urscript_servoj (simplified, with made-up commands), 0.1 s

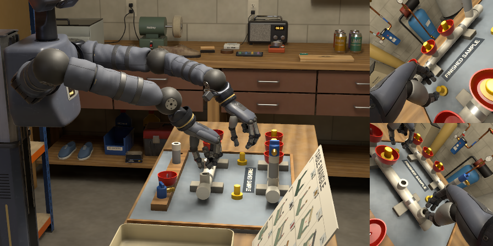R joints -48 122 31 93 111 -32 0, 593 -370 976, 0 0 -100, 94 34 0, 6, tips 15 36 124, 24 57 125, 6 57 125, -10 40 66, -22 39 60. L joints 87 -3 -91 48 66 -57 39, 699 -96 943, 0 0 -100, -94 35 0, 25, tips 15 -27 124, 24 -67 126, 7 -67 125, -10 -40 66, -21 -39 60. Torso joints 668. Camera 684 -1976 1600, -9 95 -30, 100 9 -1
right: servoj([-0.8463, 2.1241, 0.5486, 1.6190, 1.9354, -0.5514, -0.0050])
right: rq_move(239)
right: set_thumb([0.015, 0.036, 0.124])
right: set_index([0.024, 0.057, 0.125])
right: set_middle([0.006, 0.057, 0.125])
right: set_ring([-0.010, 0.040, 0.066])
right: set_little([-0.022, 0.039, 0.060])
left: servoj([1.5195, -0.0594, -1.5832, 0.8411, 1.1554, -0.9902, 0.6727])
left: rq_move(189)
left: set_thumb([0.015, -0.027, 0.124])
left: set_index([0.024, -0.067, 0.126])
left: set_middle([0.007, -0.067, 0.125])
left: set_ring([-0.010, -0.040, 0.066])
left: set_little([-0.021, -0.039, 0.060])
set_torso([0.668])

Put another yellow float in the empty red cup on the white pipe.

right: set_ring([-0.010, 0.040, 0.067])
right: set_little([-0.021, 0.039, 0.060])
left: servoj([1.5142, -0.0589, -1.5862, 0.8435, 1.1492, -0.9862, 0.6781])
left: set_index([0.024, -0.066, 0.126])
left: set_ring([-0.010, -0.040, 0.065])
